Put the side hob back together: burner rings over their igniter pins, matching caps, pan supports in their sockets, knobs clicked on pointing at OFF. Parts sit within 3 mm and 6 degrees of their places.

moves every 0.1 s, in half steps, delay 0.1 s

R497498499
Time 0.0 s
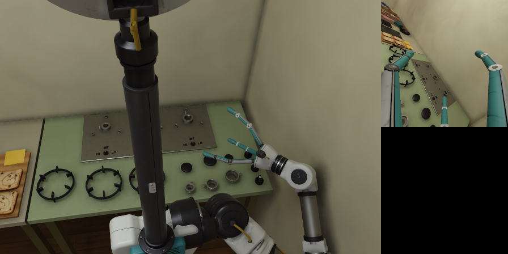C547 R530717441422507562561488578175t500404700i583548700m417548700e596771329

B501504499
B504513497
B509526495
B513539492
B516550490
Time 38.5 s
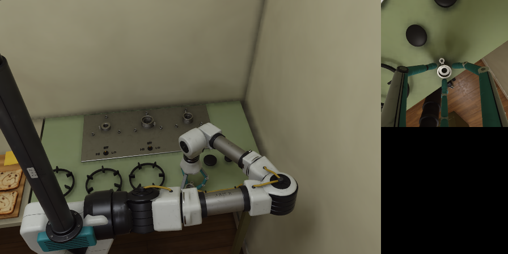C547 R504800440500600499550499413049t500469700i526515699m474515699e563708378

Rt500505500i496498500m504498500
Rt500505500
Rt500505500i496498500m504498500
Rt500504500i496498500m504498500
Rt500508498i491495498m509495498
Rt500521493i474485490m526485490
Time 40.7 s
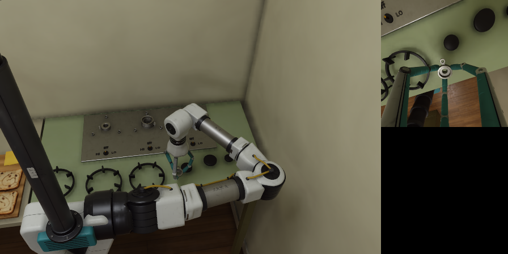C547 R489787453500600499578500438033t500479698i520512699m479513699e560719396

R375472596503424501500
R376476598502422499500
R376480598502422499500
R376486598502422499500e393500619
R376490598503420501500e392486607
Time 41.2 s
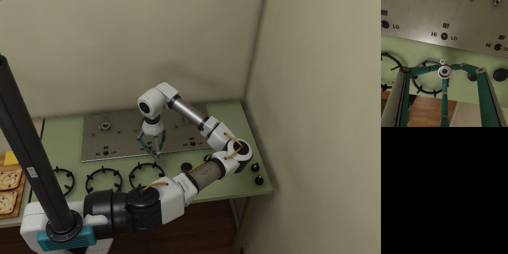C547 R464782474500600499599500487033t500479698i520512699m479513699e540730429

R376492598503420501500
R377494600503420501500
R377496600503420501500i463481483
R377500600503422501500
R376502598503422501500
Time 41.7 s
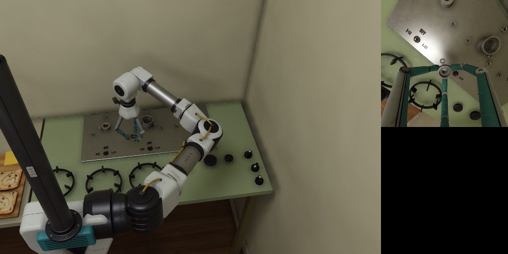C547 R441781493500600499593500537033t500479698i520512699m479513699e516728450

R378506598503424501500
R378510598504424500500
R382518596504428500500t500525492i464480483
R386526592504430498500
R406534575502440499500
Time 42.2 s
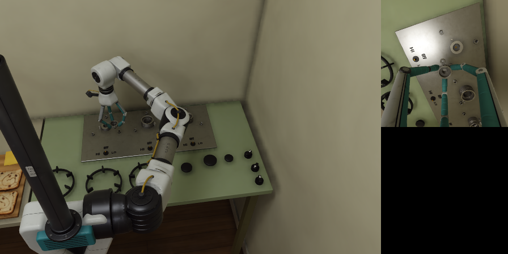C547 R414784516500600500557500582033t500479698i519513699m479513699e487725461

R433542553503454501500
R462538529503470501500
hold
R494510502
R499500498503498501500t500524492m537479482
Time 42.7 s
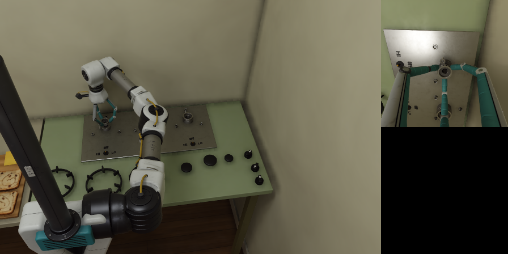C547 R403791525500600500533500594033t500479698i519513699m479513699e468724463

R499498498
hold
R499498498t500525492m539478481
R497502499
R497506499502500499500
R497510499
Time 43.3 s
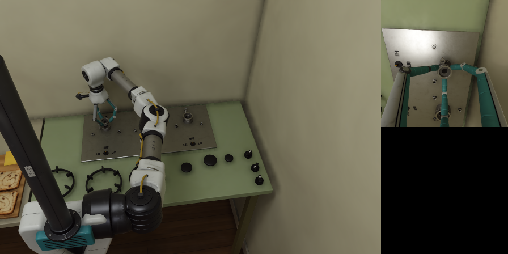C547 R403791525500600501532500595033t500478698i519512699m479513699e468725463

R497512499m538479481
R497512499
R497512497500498500500
R497512497
R498512496
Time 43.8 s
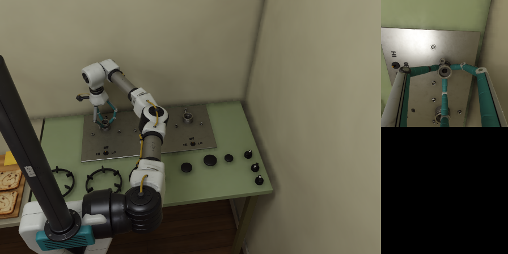C547 R402794525500600501532499595033t500478698i520512699m480513699e468726463

R499510498
R499514498
R499516498i463480483m539478481
R497498499t500526491i462479482m542477479
R497496497t500525492m541478480
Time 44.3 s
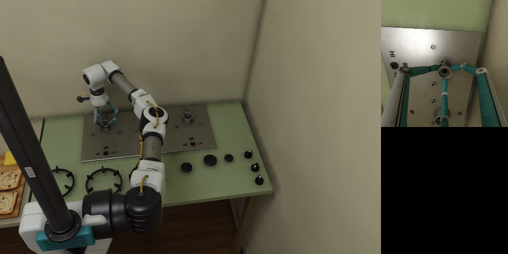C547 R403795525499600501532499595033t500479698i519513698m478513699e468727463

Rm542478480
hold
hold
hold
Rt499526492i462478482m543478479
R498504496499502498500
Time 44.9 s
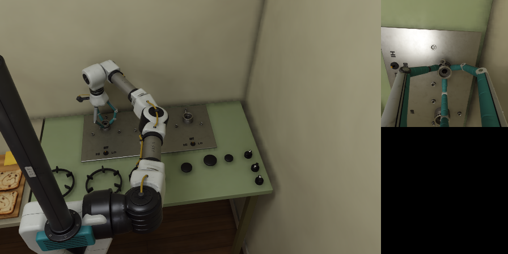C547 R402795525500600501532499595033t500479698i519513698m479512699e468726463

R498510496
R498514496
R498516496501500497500
Rt499525492i463478482m542479479
R497498499500500500500
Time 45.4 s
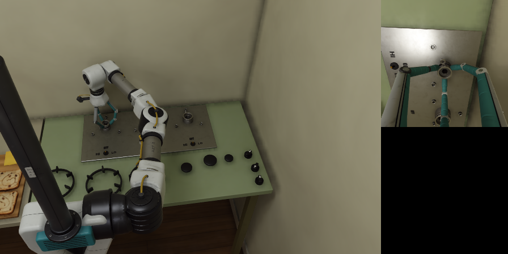C547 R403796525500600501532499595033t500479698i519513698m479513699e467727463

R497496499499500498500
hold
Rt499525492m543478478
hold
Rt499525492m542479479
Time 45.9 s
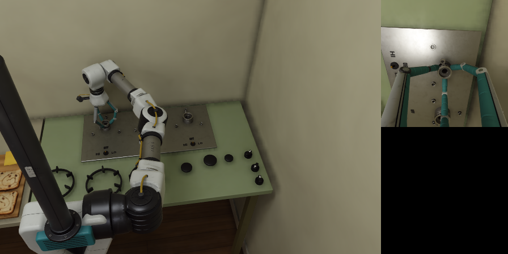C547 R403795526500600501532499595033t500479698i519512698m479513699e467726463

R498502494t499526492i461479482m543478478
hold
R498504494
R498506496
R498504496
R497502497
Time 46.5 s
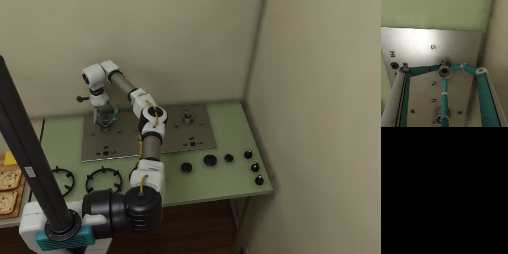C547 R403795525500600501532499595033t500479698i519513698m479513699e467726463

R498500496t499525492i462478482m542479479
hold
R498498496
R500500494t499525492m543478478
R498500494
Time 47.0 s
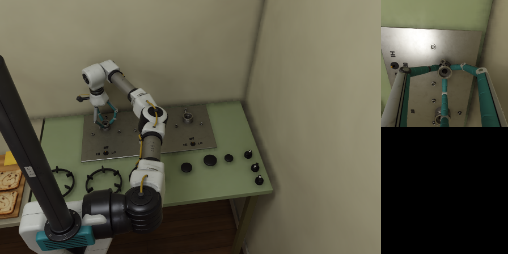C547 R403795525500600501532499595033t500479698i519513698m479513699e467726463

R496498495
R496500495
R496502495
R497504497
hold
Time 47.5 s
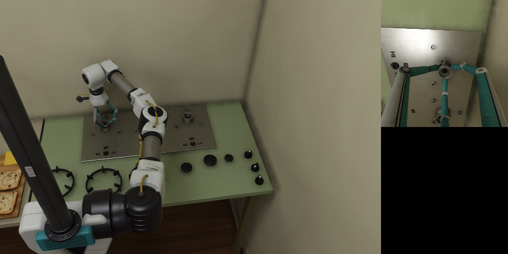C547 R402795525501600501532499595033t500479698i519512698m479513699e467726463

R496506495
R496504495
R495502498
R496500500
hold
R496498500
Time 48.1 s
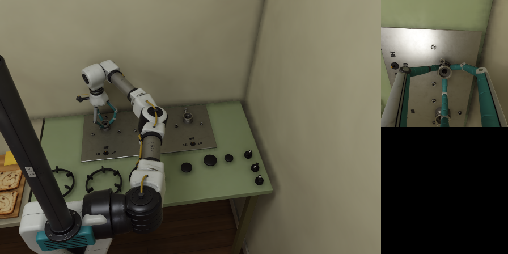C547 R402795525501600501532499595033t500479698i519512698m479513699e467726463

R498500501
hold
R501498497t499526492i461480482m543477477
R501498497t499526492m544476477
R502502499
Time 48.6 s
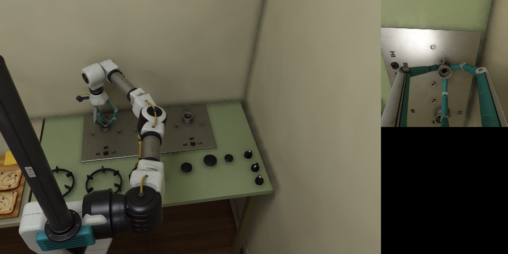C547 R402795526501600500532499595033t500478698i520511698m480513698e466726463

Rt499526492m542477478
R502504499
R501504497
R501506497t499526492i462481483m542478479
hold
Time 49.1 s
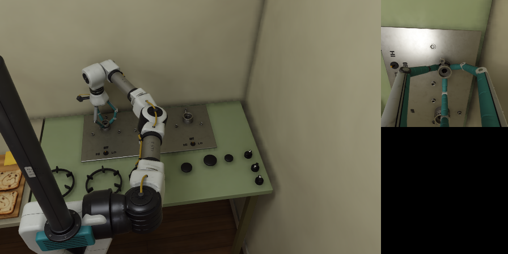C547 R403795526500600501532499595033t500478698i520511698m480512698e467726463

R504502498
R503500497t499525492m542478478
R500502496
R498504496
Rt499526492m543477477
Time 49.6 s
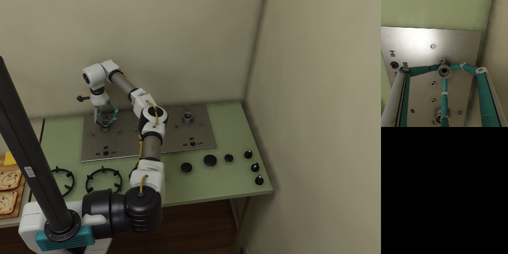C547 R403795526500600501532499595033t500478698i520512698m480512698e467726463

R498506496
Rt499526492m542478478
hold
R500502494
Rt499525492
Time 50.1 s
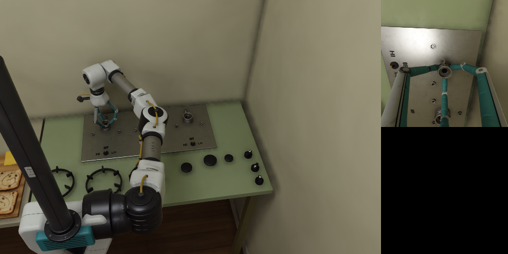C547 R403795525500600501532499595033t500478698i520512698m480512698e467726463

R498504494
R498506496
hold
R498506496
R497504493
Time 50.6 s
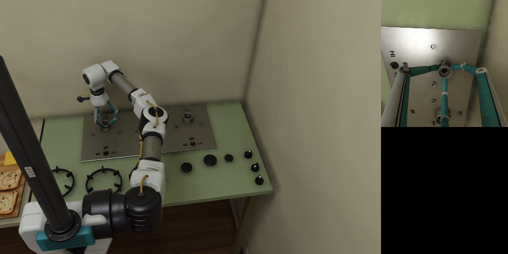C547 R403795525500600501532499595033t500478698i519512698m480512698e468726463

R498502494
R498504496
hold
Rt499525492i462479482
hold
R498506496
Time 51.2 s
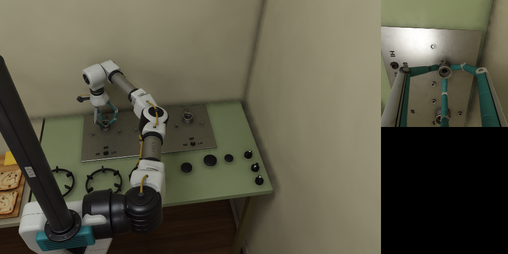C547 R403795525500600501532499595033t500478698i519512698m480512698e468726463

Rt499526492i461479482m543477477
R500508496500500500500
R501510497
R501510497501498502500t499525492
hold
R498508496499498503500
Rt499526492i460478481m544478476
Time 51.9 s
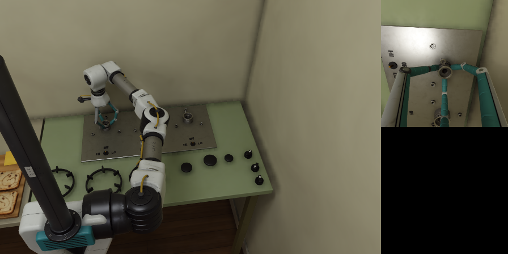C547 R403796526499600501532499595033t500478698i520513698m480512698e469727463

R498508496500498500500
R498508496
R498510496502498499500
R496506495501498502500t499525492i459477481m542479479
R498508494503498501500
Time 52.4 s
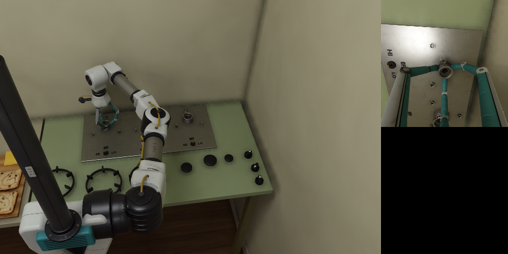C547 R403797526498600501530499595032t500479698i521513698m481511697e469728463

R498508496t499524492m541480479
R497510497504498498500
hold
R497512497
R499510498
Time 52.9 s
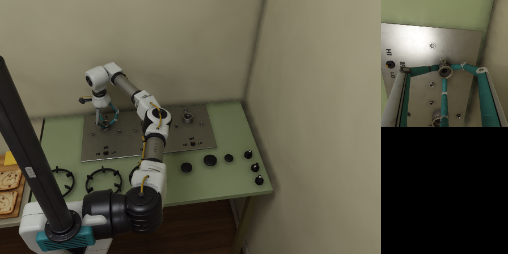C547 R403797526497600503529498596032t500479698i521513698m481511697e471728463

R499508498
Rt499525492m542481479
R499506498
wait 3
R498504496t499525492m542482480
hold
hold
R499506498499500498500
R499498498500500500500
hold
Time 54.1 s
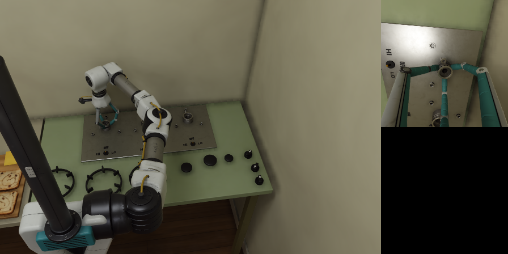C547 R403797526497600503529498596032t500479698i521512698m481511697e471728463

hold
hold
Rt499526492m541483481
hold
R498498496t499525492i459479481m540483482
R498496496500498500500
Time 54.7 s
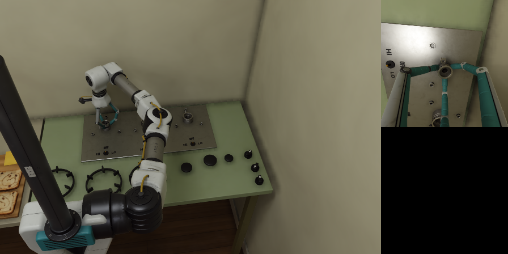C547 R403797526497600503529498596032t500479699i522512698m482512697e471728463

R499494498500490500500t499524492i460480482m538484483
R497494499500480500500
R499496498500472500500t499523493i461480483m537484484
R499496498502470499500
R499498498500476500500
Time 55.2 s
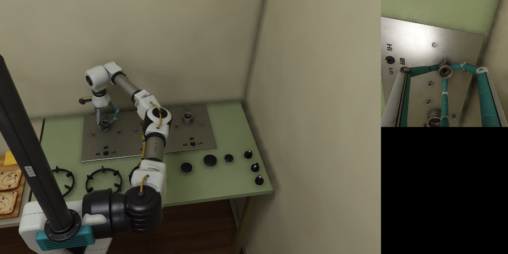C547 R403797526497600503519498598032t500478699i521512698m482512697e471728463

Ri462481483m536485485
R499500498
R499502498
Rt500523493m535486486
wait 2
Rt500514496i477488492m521491493
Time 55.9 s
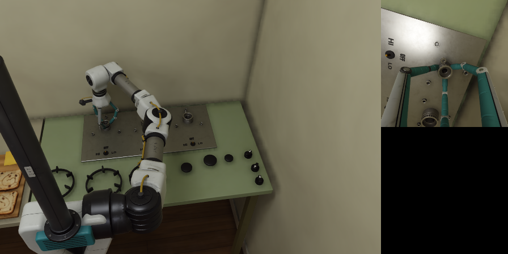C547 R403797526496600502511498599033t500478699i521512698m482512697e471727463

Rt500502499i496498499m504498499
Rt500499500i501500500m499500500
Rt500498500i501501500m499501500
Rt500498500i501501500m499501500
R498500496t500498500
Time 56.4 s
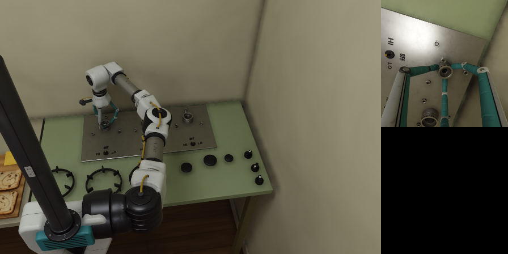C547 R403797526496600502511498599037t500477699i523513699m480513697e471728463

Rt500494501i503502500m497502500
Rt500491501i504502500m495502501
Rt500490501m495502501
Rt500496500i501500500m497501501
Rt500501500m498500501
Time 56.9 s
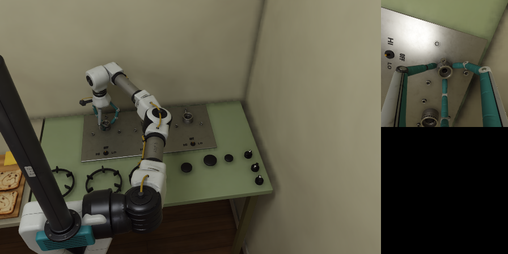C547 R403797526497600502511498599049t500468699i527516699m475515698e471728463

Rt500502500
hold
hold
hold
hold
R500498496
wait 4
R497486499501500497500t500499500i501501500m499501500
R497472499500500496500
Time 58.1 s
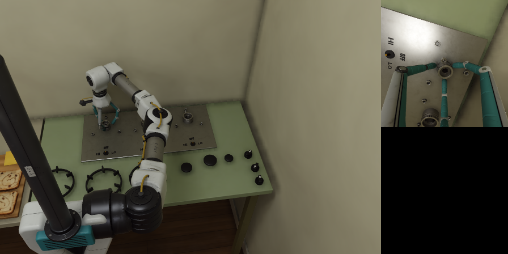C547 R404797526497600502511498599050t500468699i527516699m473515699e471728463

R496462502
R494460502500500496500t500503500i498499500m502499500
R494470502t500504499i496497499m505497499
Rt500514497i483490496m517490496
Rt500501500i500500501m501500500
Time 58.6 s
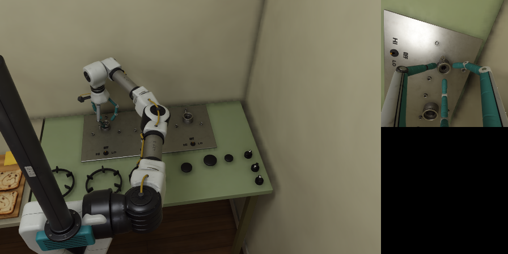C547 R403791527499600502511498599047t500470699i526515699m474515699e469724463

Ri504502502m495503502
Rt500498502i502502503m498501503
Rt500506501m503498501
R498496496t500505500i495497500
Rt500505500i495497500m505497500
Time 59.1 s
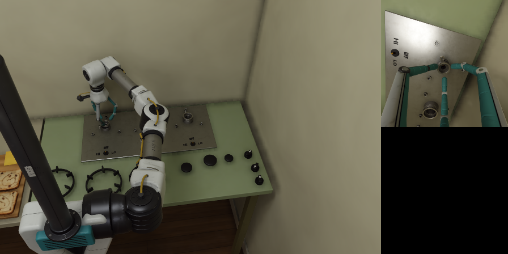C547 R403791527499600503511498599036t500476700i521513700m480512700e469723463

Rt500504499i494496498m507496498
Rt500515495i481489493m519489493
Rt500502499i497498499m503498499
Rt500497502i505503502m494503502
R499500498
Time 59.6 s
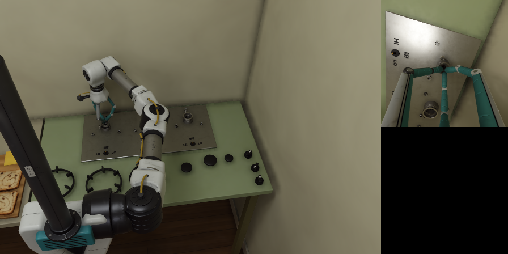C547 R403791527499600503511498599005t500488696i506504696m494503696e469723463

hold
R499502498
hold
hold
R498498496
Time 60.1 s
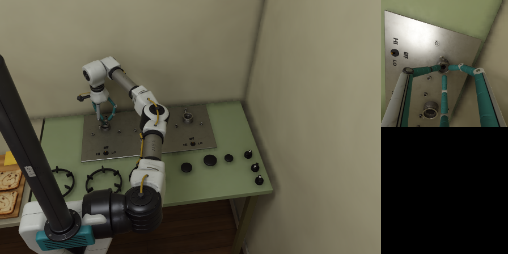C547 R403791527499600503511498599024t500482700i516509699m484509699e469724463

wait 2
R498500496
R498504496499500498500
R498506494
R497508493
R497508493
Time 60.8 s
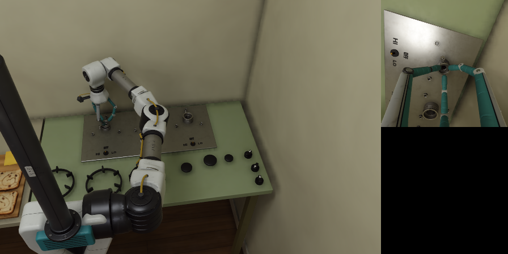C547 R403792527500600502511498599024t500482700i516509699m484509699e468724463

R497510493
R497508493
R498506494
R498506494
hold
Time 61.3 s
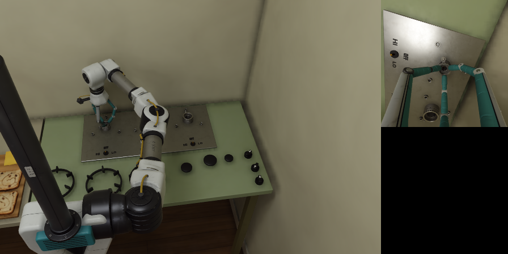C547 R403794526500600502511498599023t500483699i516509699m484509699e469725463

hold
R499498498t500497501
hold
hold
Rt500497501
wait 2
